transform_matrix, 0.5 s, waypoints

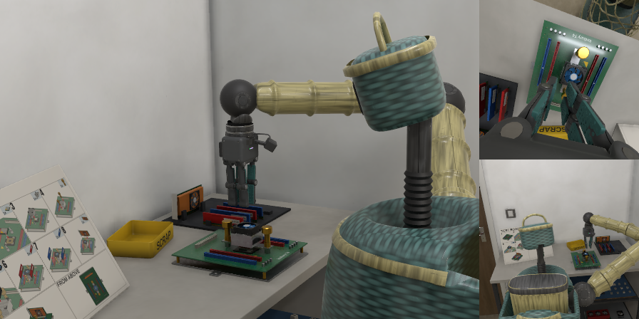R 605 -325 143, -1 1 -100, -7 100 1, 19. Base. Camera -400 1155 642, 55 -81 -22, -83 -56 -3
matrix: -0.998 -0.069 -0.006 0.605 -0.069 0.998 0.011 -0.325 0.005 0.012 -1.000 0.143; gripper: 0.019
base: 0.000 0.000 0.000

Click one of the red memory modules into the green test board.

matrix: -0.998 -0.061 0.000 0.735 -0.061 0.998 0.000 -0.441 0.000 0.000 -1.000 0.136
